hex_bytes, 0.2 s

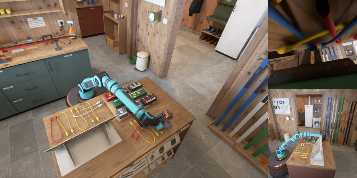R 311 963 638, 83 55 13, -16 0 99, 12. Base. Camera 979, 3 67 74, 100 -4 0

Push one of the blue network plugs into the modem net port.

7CB8037E2800800800FFF800800800
